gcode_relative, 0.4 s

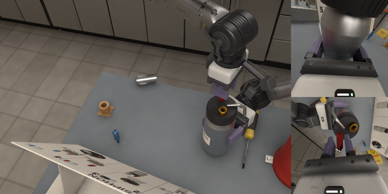R 583 -63 247, 0 0 -100, 96 -29 0, 28. L 605 -59 91, 88 -47 -1, -47 -88 0, 78. Camera 1090 -32 843, -56 -27 -78, -33 94 -9

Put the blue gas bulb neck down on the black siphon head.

T1 G91 G1 X10.4 Y-31.4 Z38.4 A0.0 B0.0 C12.7 S35.8
T2 G91 G1 X0.0 Y0.0 Z0.0 A0.0 B0.0 C0.0 S66.0
